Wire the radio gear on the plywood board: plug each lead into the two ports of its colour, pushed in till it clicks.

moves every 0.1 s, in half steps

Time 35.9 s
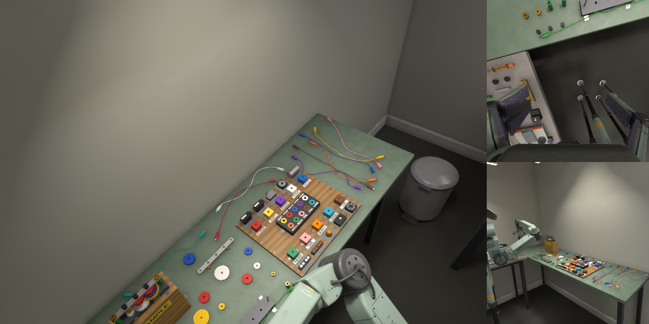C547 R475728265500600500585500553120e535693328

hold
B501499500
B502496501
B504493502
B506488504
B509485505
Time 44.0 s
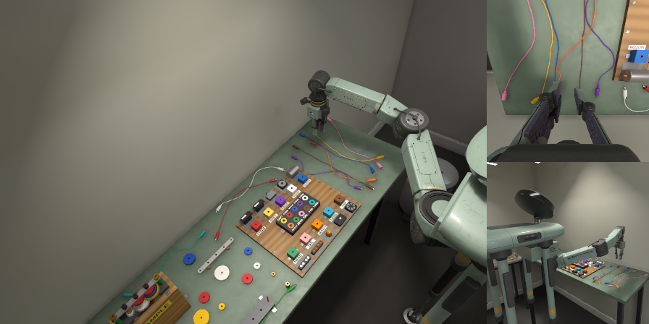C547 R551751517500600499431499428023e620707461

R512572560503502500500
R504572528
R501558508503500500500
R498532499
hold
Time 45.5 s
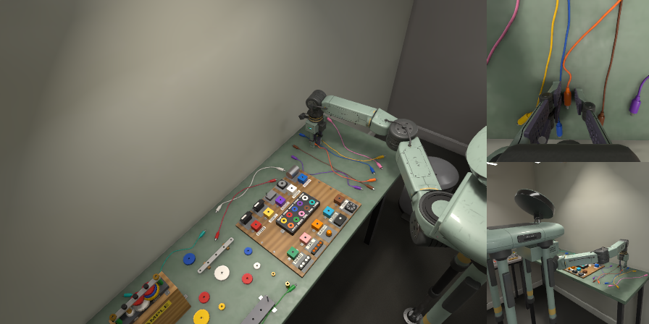C547 R549779524500600500432500427023e617722464

hold
hold
hold
hold
hold
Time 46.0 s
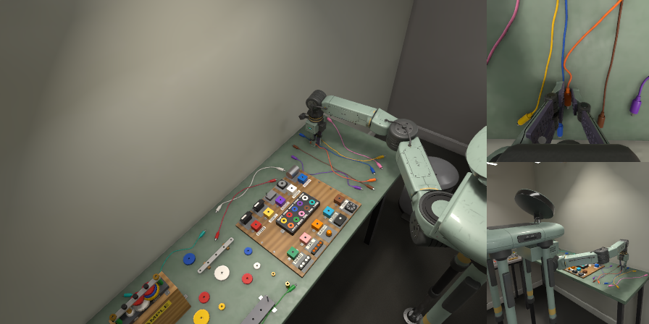C547 R550779524500600500432500427012e618722464

hold
hold
R500464500500498500500
R500424500498494499500
R502384497496484495500
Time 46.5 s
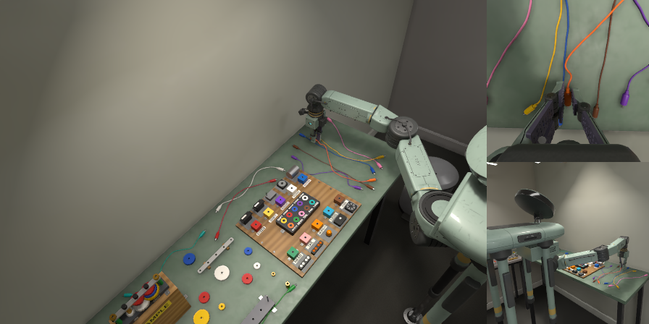C547 R550769524501600499434500425012e617718464

R509374485495472491500
R525394448491464488500
R544428410491460485500
R558466386491458485500
R565488373492456484500
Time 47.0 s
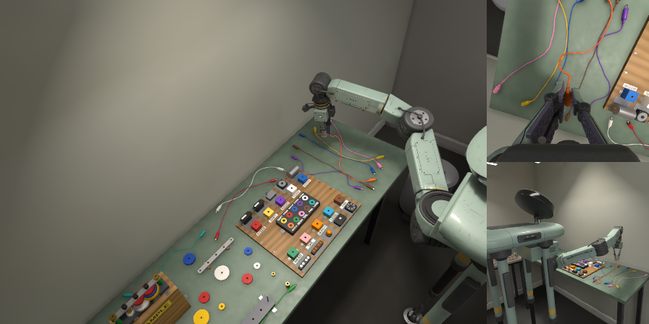C547 R559749505513599496463501407012e624705460

R566500372493454482500
R565502371493454479500
R566502369493452479500e570488475
R562502371495452481500e558490477
R546502369498452480500
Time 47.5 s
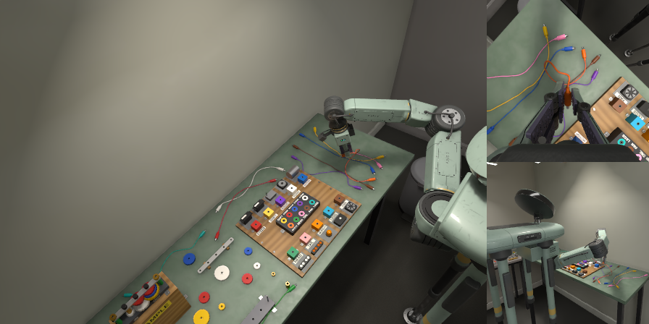C547 R575749472530595503505501400012e644700454

R524500364499452479500
R481502371502452478500
R443502378503452480500
R417502388503454482500
R407502395505456484500
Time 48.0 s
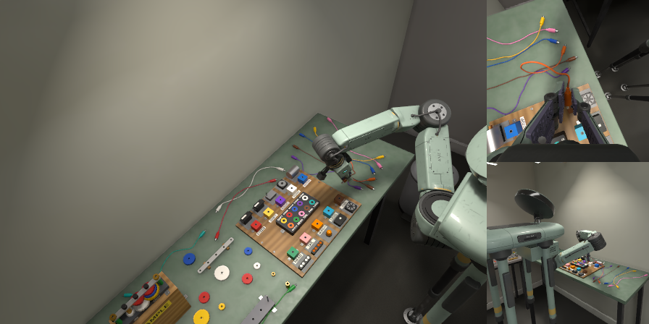C547 R565749441541589522546501411012e630693454

R401502396505458486500
R400506400507460488500
R411524409507464491500
R425546424506470492500
R457560457504482495500
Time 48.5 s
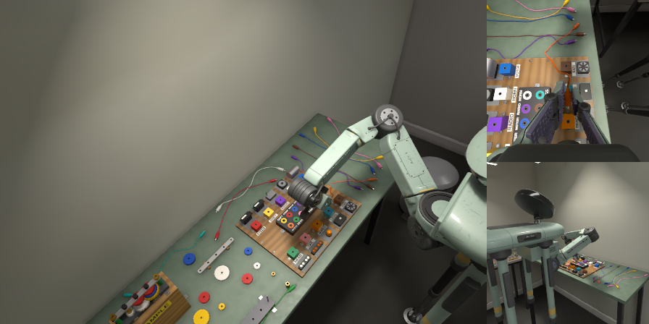C547 R543755419540582541571500429012e591689449

R483560482501492498500
R498540496
R500516500
hold
hold
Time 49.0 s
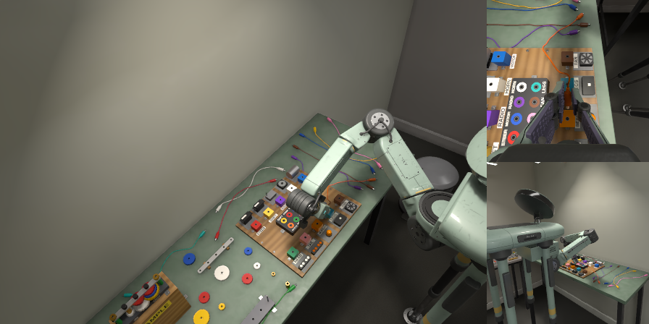C547 R542762418540582542572500431012e585692449

R500518500496498505500
R499536502492498507500
R499544502491500508500
R499536502492500507500
R497518498495500506500
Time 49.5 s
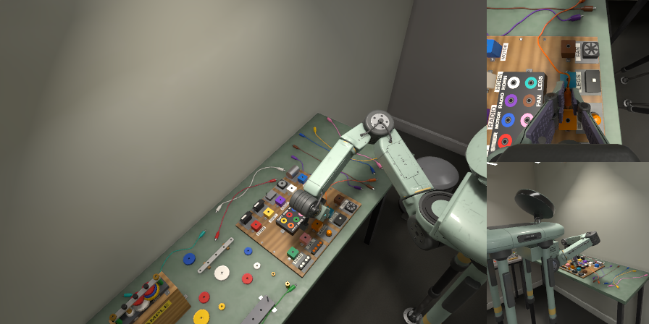C547 R542770418535586537573500431012e587697452

R493502492
R490490490498500503500
R490486490495500504500
R489488489494500505500
R490492490491500508500
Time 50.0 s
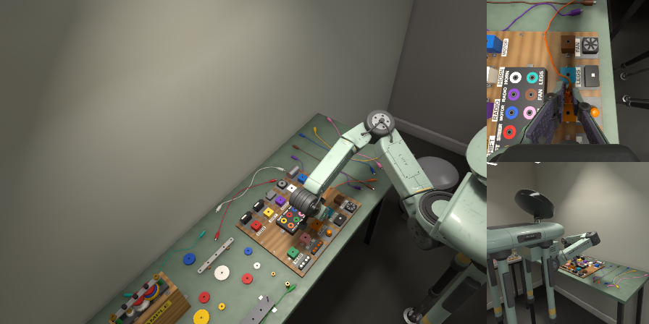C547 R540768416532588534572500431012e588697453

R492494491490500510500
R493494492489500511500
R494496495490500510500
R495498496491500508500
hold
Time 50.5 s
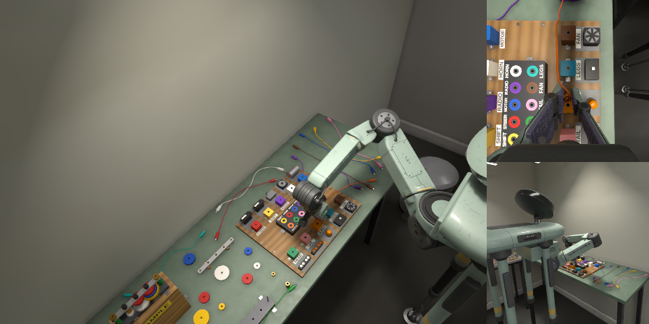C547 R539767414525593526572500431012e593698455

R498498499498500503500
R500496500
R502490501500500500494
R498474499500500500494
R495462494500500500494
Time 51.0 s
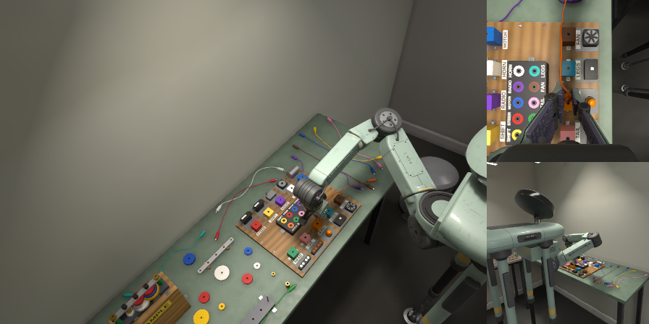C547 R538763414524594526572501431011e594698455

R487470485
R480486480499500502500
R484496485
hold
hold
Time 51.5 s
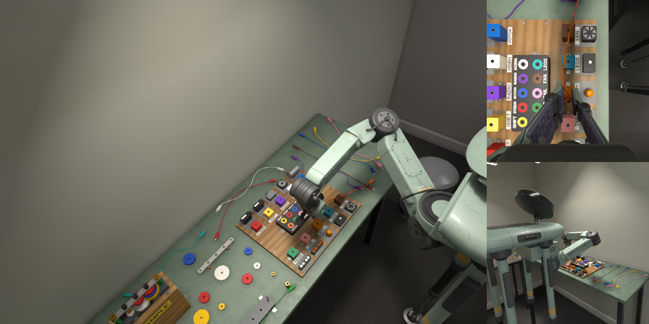C547 R535760411523594525572501431011e591696453

hold
hold
R502510501494500505500
R503518502487500510500
R505522504488500509500
R502520501
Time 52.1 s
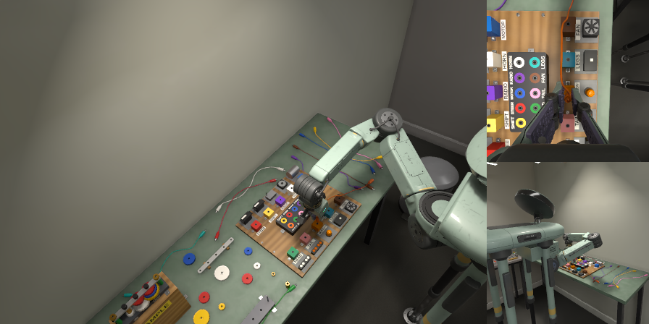C547 R536763412519596519572500431011e595699456

R500518500
R500514500
R500510500
R500510500
R500514500
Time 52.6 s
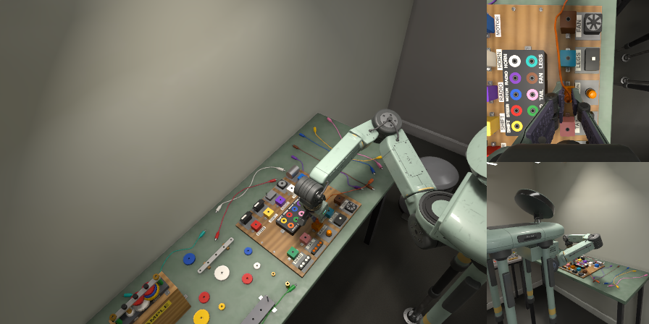C547 R536766412518596519572500431011e595701456

R502516501
R502518501
R502520501
R502524501
R502522501
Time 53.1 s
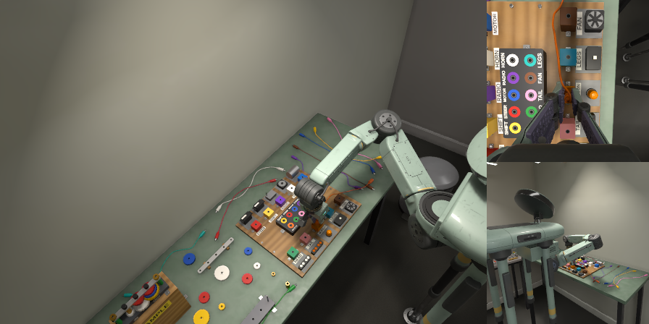C547 R536768412518596519572500431011e595702457

R502520501
hold
hold
R502512501
R503506500500500497510
R501504498500500497506
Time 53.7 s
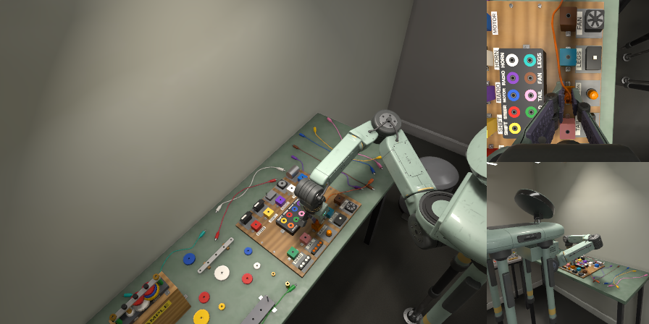C547 R536768412518596519572500431011e595701457

hold
R500500500500500500500
R502492501
R500462500500506500500
R503428502499516502506
